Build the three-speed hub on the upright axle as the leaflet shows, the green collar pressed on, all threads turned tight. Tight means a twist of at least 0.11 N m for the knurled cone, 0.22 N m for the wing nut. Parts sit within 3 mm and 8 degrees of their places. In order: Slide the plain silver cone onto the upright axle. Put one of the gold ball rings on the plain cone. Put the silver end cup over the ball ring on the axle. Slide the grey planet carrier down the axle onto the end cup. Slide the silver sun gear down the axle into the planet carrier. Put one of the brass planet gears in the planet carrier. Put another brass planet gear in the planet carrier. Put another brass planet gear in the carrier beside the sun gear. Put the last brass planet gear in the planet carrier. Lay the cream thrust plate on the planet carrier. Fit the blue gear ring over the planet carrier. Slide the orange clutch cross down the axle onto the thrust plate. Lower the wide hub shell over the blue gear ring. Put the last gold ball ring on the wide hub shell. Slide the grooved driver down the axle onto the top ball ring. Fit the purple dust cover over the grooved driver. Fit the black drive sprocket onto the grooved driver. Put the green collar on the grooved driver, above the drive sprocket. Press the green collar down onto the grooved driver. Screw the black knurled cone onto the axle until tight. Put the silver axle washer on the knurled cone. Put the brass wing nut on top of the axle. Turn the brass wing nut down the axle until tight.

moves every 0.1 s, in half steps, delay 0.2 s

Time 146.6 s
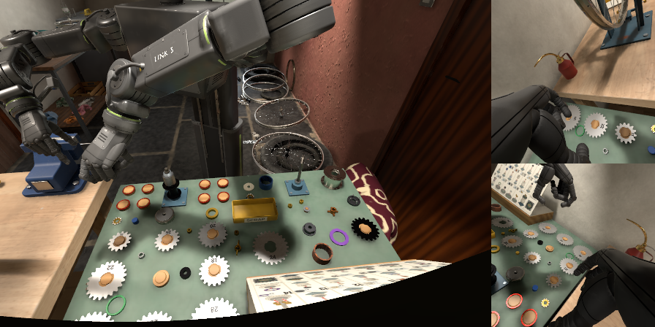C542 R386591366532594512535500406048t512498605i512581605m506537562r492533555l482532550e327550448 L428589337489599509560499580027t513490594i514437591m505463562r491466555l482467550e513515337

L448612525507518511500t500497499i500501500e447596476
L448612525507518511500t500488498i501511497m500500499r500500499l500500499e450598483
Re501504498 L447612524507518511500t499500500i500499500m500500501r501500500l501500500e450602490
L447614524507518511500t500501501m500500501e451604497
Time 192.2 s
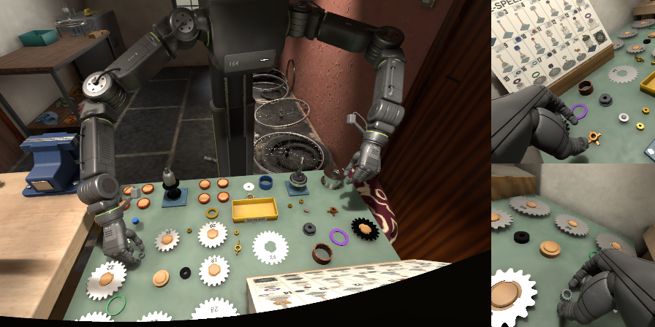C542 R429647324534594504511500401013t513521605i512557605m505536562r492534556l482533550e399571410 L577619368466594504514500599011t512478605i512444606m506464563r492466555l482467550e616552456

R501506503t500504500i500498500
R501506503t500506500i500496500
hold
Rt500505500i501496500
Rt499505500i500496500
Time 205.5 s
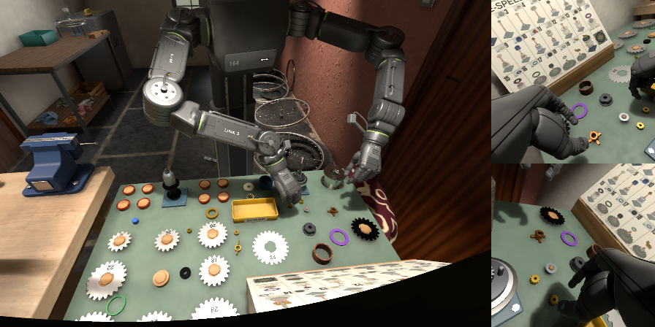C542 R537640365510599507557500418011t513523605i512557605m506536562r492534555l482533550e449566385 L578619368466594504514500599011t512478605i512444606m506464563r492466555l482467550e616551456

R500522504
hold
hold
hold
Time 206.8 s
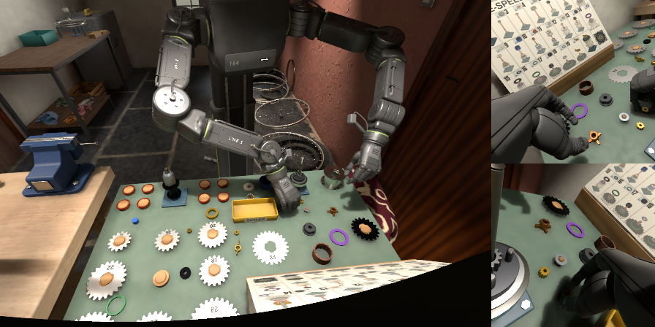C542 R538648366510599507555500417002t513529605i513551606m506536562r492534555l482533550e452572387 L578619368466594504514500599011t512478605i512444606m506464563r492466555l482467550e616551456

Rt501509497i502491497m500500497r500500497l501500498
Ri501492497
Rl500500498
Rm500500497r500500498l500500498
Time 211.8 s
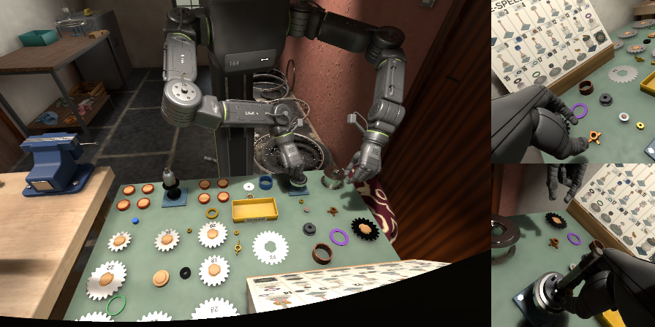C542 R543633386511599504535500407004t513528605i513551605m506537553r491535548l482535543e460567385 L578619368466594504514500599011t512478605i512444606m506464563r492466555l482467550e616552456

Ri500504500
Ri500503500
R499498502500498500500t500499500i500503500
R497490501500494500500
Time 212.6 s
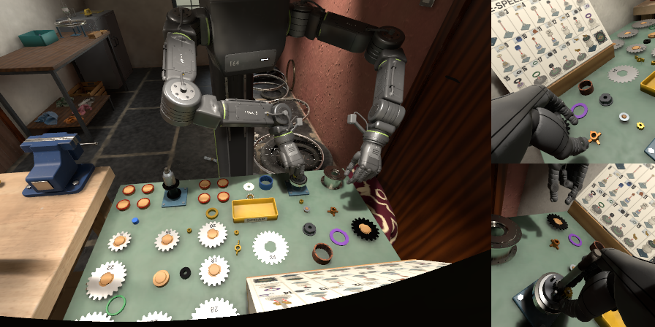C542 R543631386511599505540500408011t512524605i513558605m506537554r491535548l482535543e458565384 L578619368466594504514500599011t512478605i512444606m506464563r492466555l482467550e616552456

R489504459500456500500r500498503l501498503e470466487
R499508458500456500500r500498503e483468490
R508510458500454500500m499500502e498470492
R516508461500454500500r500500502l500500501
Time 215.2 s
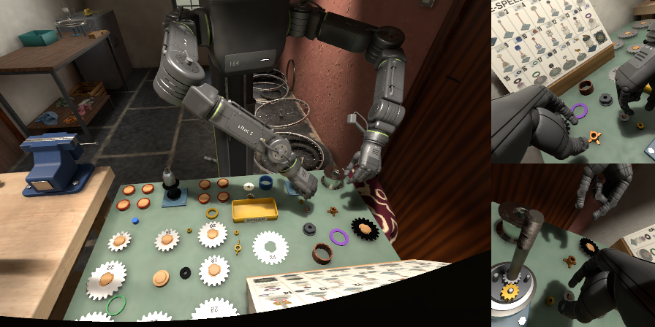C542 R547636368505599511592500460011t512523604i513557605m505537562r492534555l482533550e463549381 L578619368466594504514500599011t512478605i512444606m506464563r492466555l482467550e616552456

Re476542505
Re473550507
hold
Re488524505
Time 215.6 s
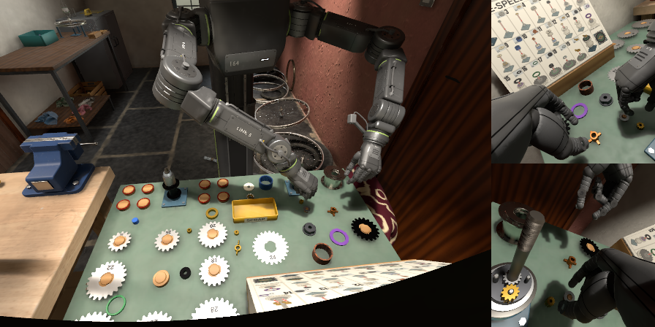C542 R547636369504599511592500460011t512523604i513557605m505537562r492534555l482533550e459555381 L578619368466594504514500599011t512478605i512444606m506464563r492466555l482467550e616552456

hold
hold
hold
R500510504
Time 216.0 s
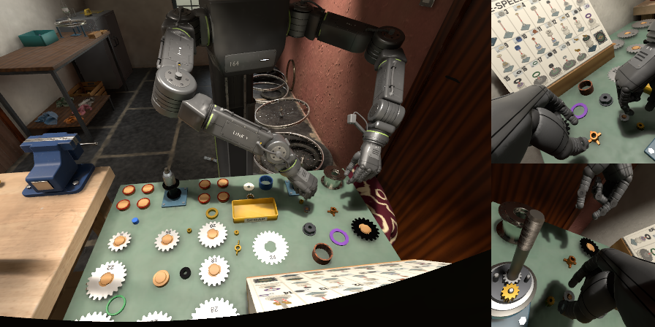C542 R547636369505599511592500460011t512523604i513557605m505537562r492534555l482533550e457558382 L578619368466594504514500599011t512478605i512444606m506464563r492466555l482467550e617552456

R500524507
R502538508
R502544508
R502540508
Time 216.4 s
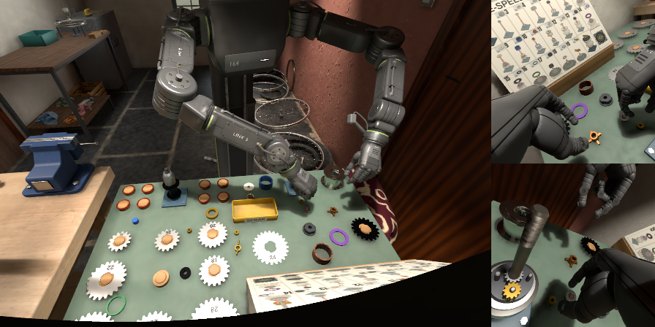C542 R547638369505599511592500460011t512523604i513557605m505537562r492534555l482533550e458560382 L578619368466594504514500599011t512478605i512444606m506464563r492466555l482467550e617552456

R499534509
R499520506
R498510503
hold
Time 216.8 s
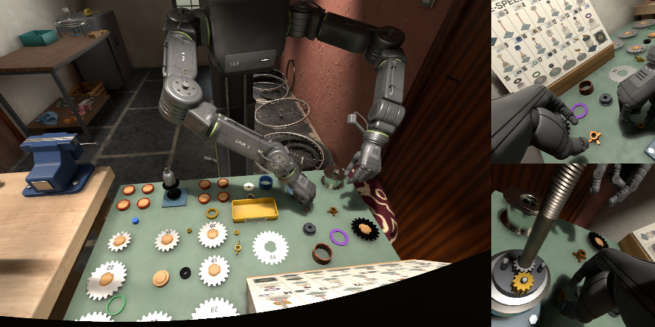C542 R548645370505599511592500460011t512523604i513557605m505537562r492534555l482533550e460564384 L578619368466594504514500599011t512478605i512444606m506464563r492466555l482467550e617552456

hold
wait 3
R498504503
R497508501t500503500i500499500
Rt500505500i500497500
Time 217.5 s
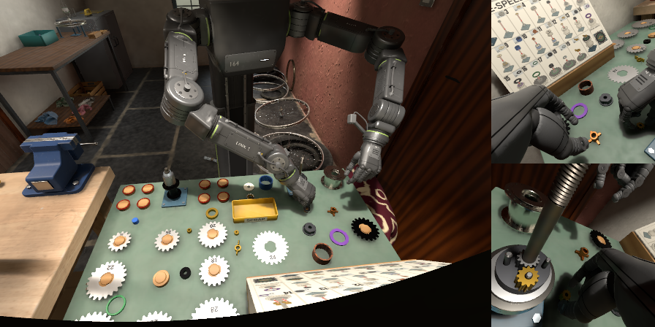C542 R548647370505599511592500460011t512523604i513557605m505537562r492534555l482533550e461565384 L578619368466594504514500599011t512478605i512444606m506464563r492466555l482467550e617552456

hold
R498500503t500505500i500497500
Rt500504500i500497500
Rt500504500i500497500
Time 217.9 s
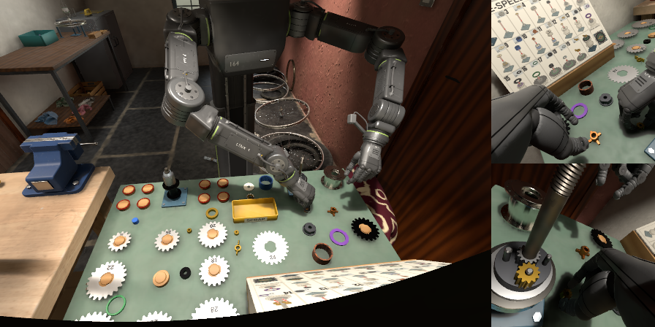C542 R548648370505599511592500460006t512527605i513555605m505537562r492534555l482533550e461566385 L578619368466594504514500599011t512478605i512444606m506464563r492466555l482467550e617552456

Rt500505500i500496500
Rt500502499i500499500
Rt501506498i501495499m500500499r500500499l501500499
Rt501508497i501492497m500500497r500500497l501500498
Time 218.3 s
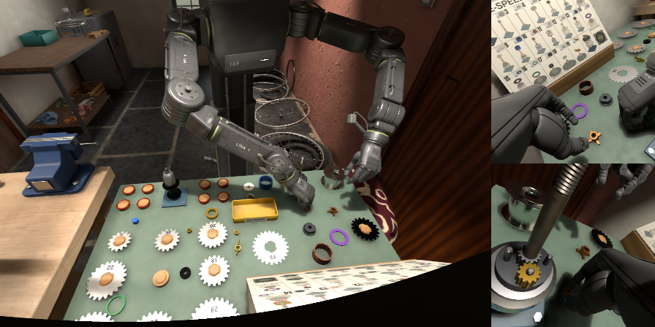C542 R548648370505599511592500460002t512530605i513552605m505537562r492534555l482533550e461566385 L578619368466594504514500599011t512478605i512444606m506464563r492466555l482467550e617552456

hold
Ri501492498m500500497l501500498
Rt500508498m500500497r500500498l500500498
Rr500500498
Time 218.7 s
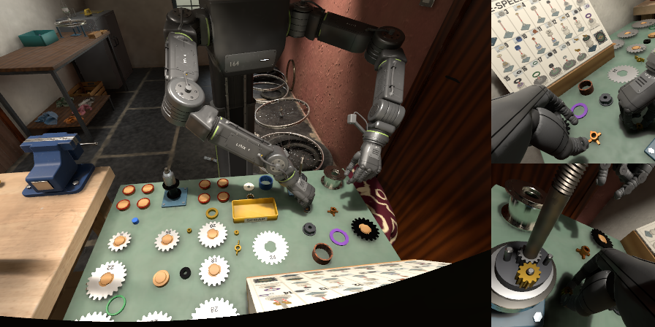C542 R548648370505599511592500460000t513531604i513552605m505537560r492534553l482533548e461566385 L578619368466594504514500599011t512478605i512444606m506464563r492466555l482467550e617552456

Rm500500497r500500498l500500498
hold
Rt501508497m500500498r500500498l500501498
R499494502
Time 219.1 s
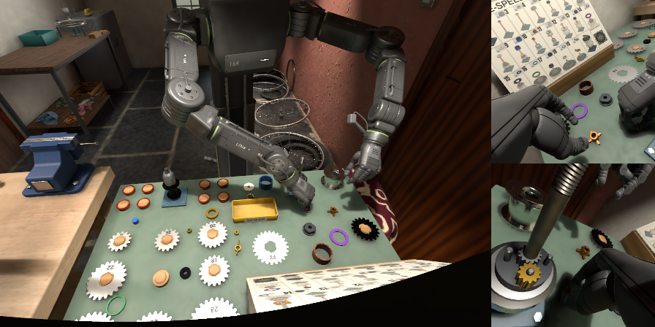C542 R548648370505599511592500460000t513531605i513552605m505537556r492533551l482533546e461566385 L578619368466594504514500599011t512478605i512444606m506464563r492466555l482467550e617552456

R498486503m500501498r500501498
R498480503500496500500
R498478503500494500500
R496476502500490500500
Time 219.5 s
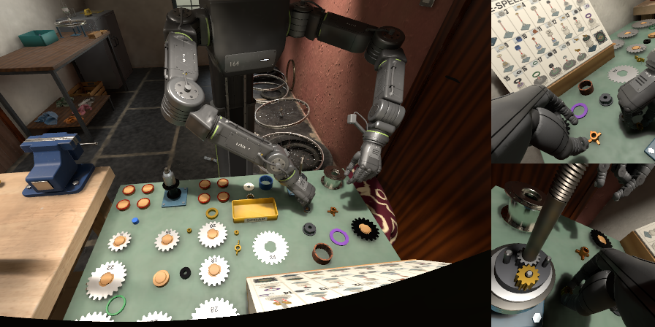C542 R548647370505599511592500460000t513532604i513552605m505538554r492534549l482534544e461566385 L578619368466594504514500599011t512478605i512444606m506464563r492466555l482467550e617552456

R495472504500484500500e503466490
R496466507501480498500e503466490
R496462511501476498500e501468491
R495462516500474500500t500507498i501492497r500501499l500501499e495472493
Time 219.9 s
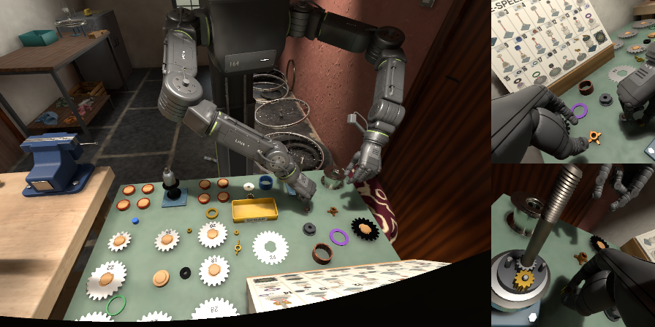C542 R548642370504599512595500468001t513532604i513552605m505538553r492534548l482534544e460560383 L578619368466594504514500599011t512478605i512444606m506464563r492466555l482467550e617552456

R495462520500472500500
R496462523500472500500
R495462525500472500500
R495464525500474500500
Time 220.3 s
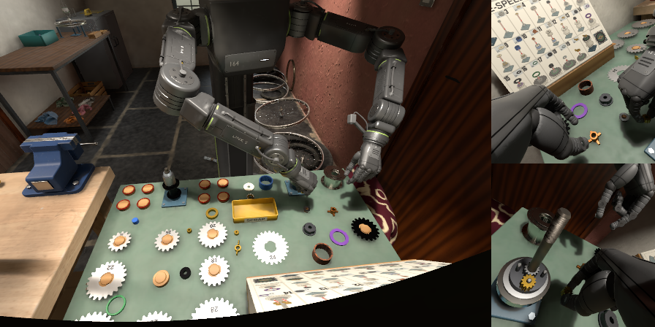C542 R547636373502599512599500484001t513531605i513551605m505538553r492535548l482535543e459556381 L578619368466594504514500599011t512478605i512444606m506464563r492466555l482467550e617552456

R496466528500474500500
R497470526500474500500
R497472526500476500500
R496482523500480500500
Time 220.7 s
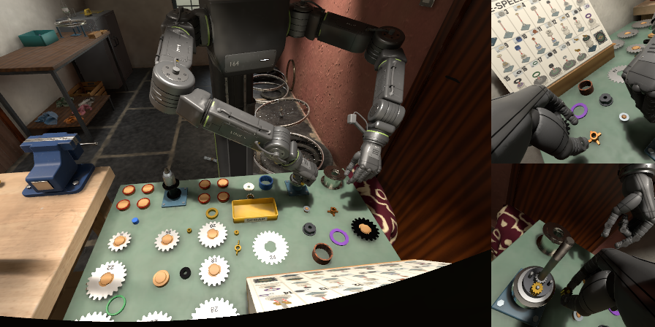C542 R547630377500599512600500498001t512531605i513551605m505538553r492535548l482535543e457555381 L578619368466594504514500599011t512478605i512444606m506464563r492466555l482467550e617552456

R496490519500484500500
R496498514502488501500
hold
R500500504
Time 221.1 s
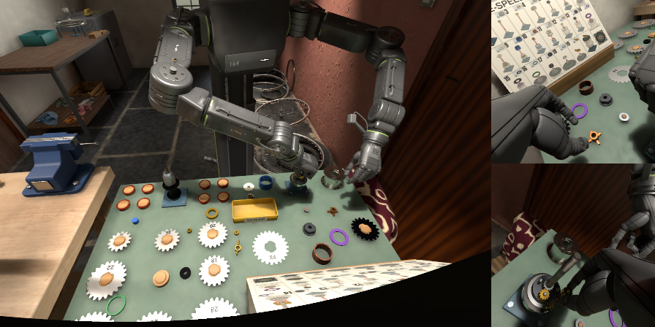C542 R546628380499599512599500511001t512531605i513551605m505538553r492535548l482535543e456556381 L578619368466594504514500599011t512478605i512444606m506464563r492466555l482467550e617552456

R499500502
hold
hold
hold
hold
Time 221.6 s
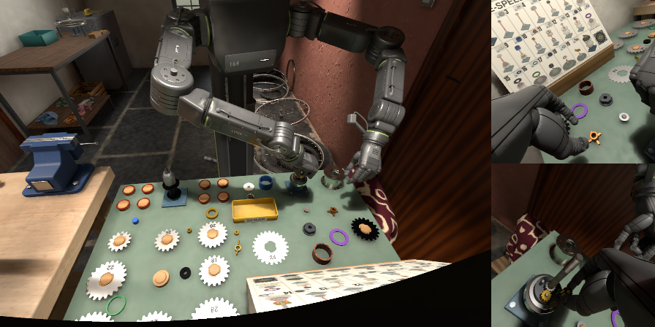C542 R547628380498599512599500512001t512531605i513551605m505538553r492535548l482535543e457556381 L578619368466594504514500599011t512478605i512444606m506464563r492466555l482467550e617552456

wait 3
Re494524506
Re489544512
Re487556515
R497500501
hold
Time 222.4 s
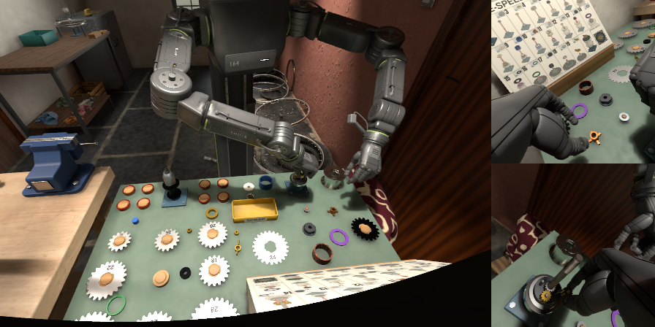C542 R547628381498599512599500512001t512531605i513551605m505538553r492535548l482535543e456559382 L578619368466594504514500599011t512478605i512444606m506464563r492466555l482467550e617552456

hold
hold
R500498504498494499500
R501498510498490499500
R502500513499486497500
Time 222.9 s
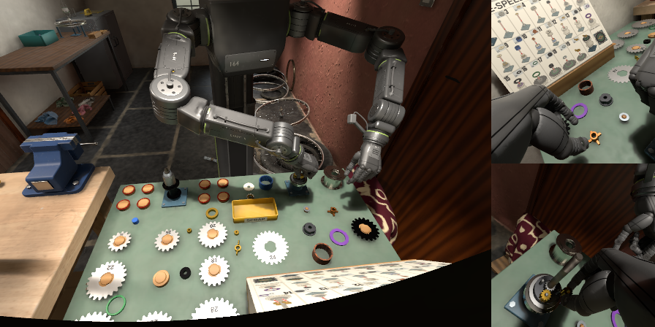C542 R547628380498599512599500512001t512531605i513551605m505538553r492535548l482535543e455564383 L578619368466594504514500599011t512478605i512444606m506464563r492466555l482467550e617552456

R503500515501486498500
R501502510500488500500
R499502506
R498506503
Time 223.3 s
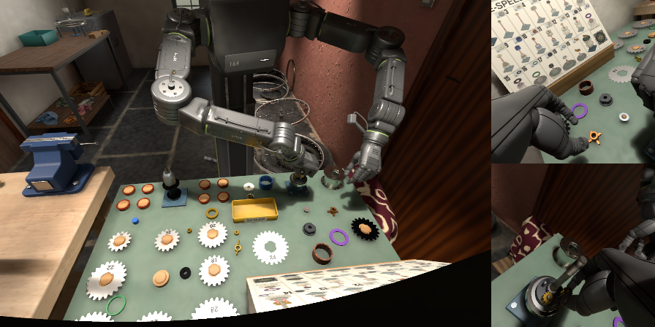C542 R547628382498599512598500520001t512531605i513551605m505538553r492535548l482535543e456565384 L578619368466594504514500599011t512478605i512444606m506464563r492466555l482467550e617552456

R499510502500500500500
R497514501
R497514501
R499514502
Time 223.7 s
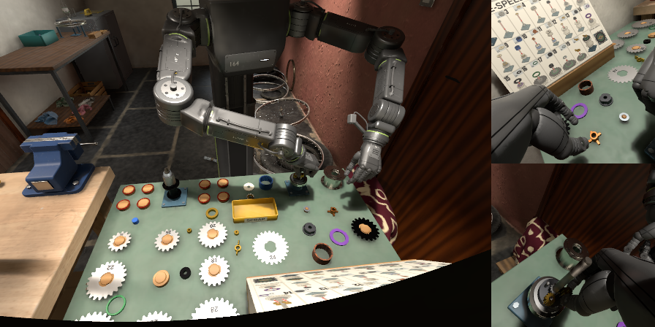C542 R547630382497599512598500522001t512531605i513551605m505538553r492535548l482535543e456566384 L578619368466594504514500599011t512478605i512444606m506464563r492466555l482467550e617552456

R499512502
hold
hold
hold
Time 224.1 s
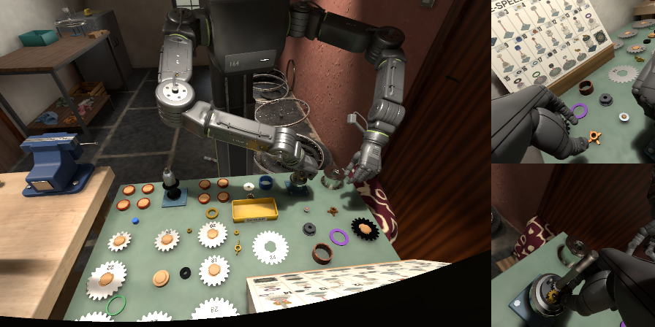C542 R547632382497599512598500521001t512531605i513551605m505538553r492535548l482535543e457567385 L578619368466594504514500599011t512478605i512444606m506464563r492466555l482467550e617552456

R496498502500510500500
R495496501500520500500t501509497i501493498r499501500
R492496502500532500500
R490498501500538500500
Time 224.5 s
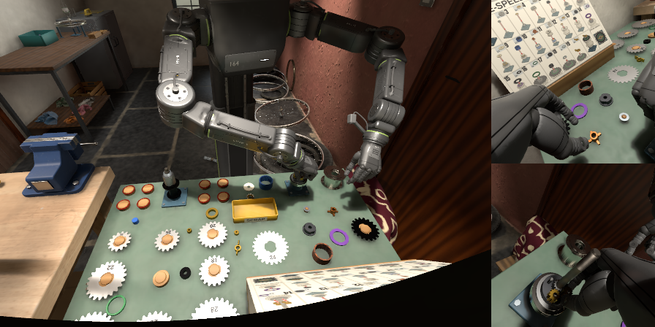C542 R547633382498599512598500518001t512531605i513551605m505538553r492535548l482535543e456567385 L578619368466594504514500599011t512478605i512444606m506464563r492466555l482467550e617552456

R489500503500542500500
R491498504500544500500
R490498506500546500500
R492498507501546498500
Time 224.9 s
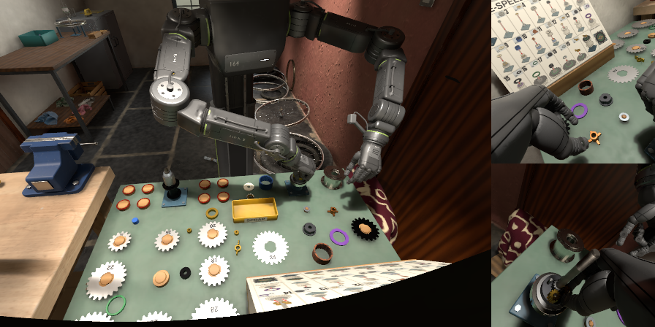C542 R546633382500599512600501496001t513532604i513552605m505538553r491536548l482535543e452565384 L578619368466594504514500599011t512478605i512444606m506464563r492466555l482467550e617552456

R490498506501546498500
R492498507500546500500
R492498507498546499500
R492498507498546499500
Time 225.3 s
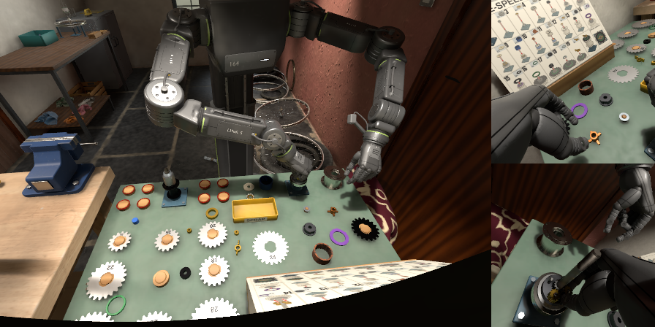C542 R545632383503599512596500472001t513532604i513552605m505538553r491536548l482535543e449567385 L578619368466594504514500599011t512478605i512444606m506464563r492466555l482467550e617552456

R492500507500548500500
R493500508500548500500
R495500509500546500500
R495498509499546497500e510526515
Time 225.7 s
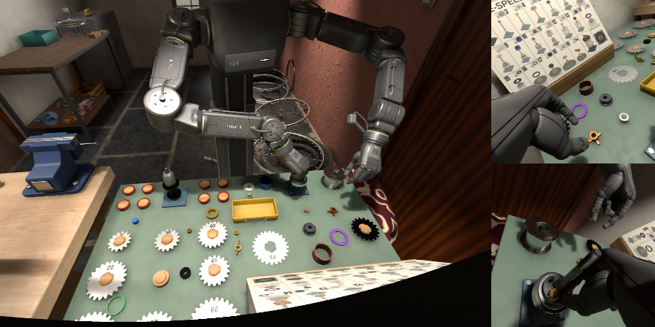C542 R544632384506599510585500447001t513532604i513552605m505538553r491536548l482535543e447573388 L578619368466594504514500599011t512478605i512444606m506464563r492466555l482467550e617552456

R495498509498546499500
R497498510500546500500
R497498510500544500500
R497498510500542500500
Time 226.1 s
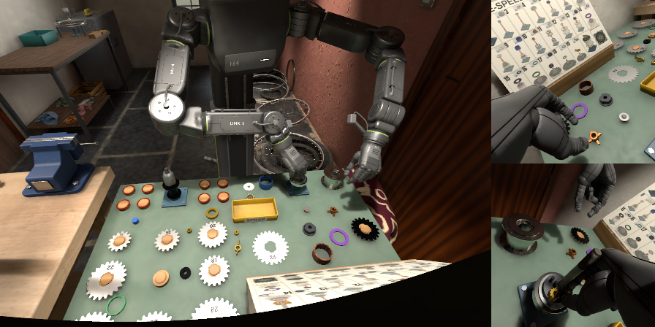C542 R543632385510599508564500423001t513532604i513552605m505538553r491536548l482535543e449580391 L578619368466594504514500599011t512478605i512444606m506464563r492466555l482467550e616552456

R497500510500538500500
R498500508500530500500
R499500506500520500500
hold
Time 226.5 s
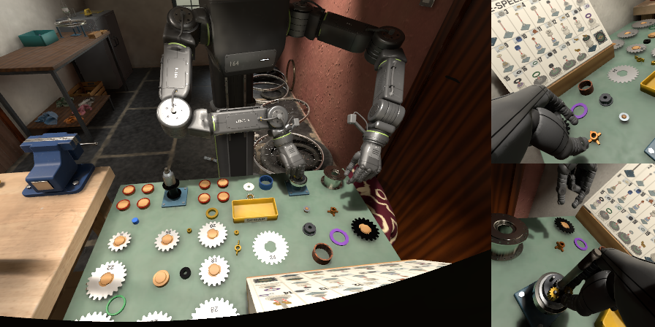C542 R543632386511599505543500410001t513532604i513552605m505538553r491536548l482535543e453584394 L578619368466594504514500599011t512478605i512444606m506464563r492466555l482467550e616552456

Rt500507498
hold
hold
Rt501504499i501496499
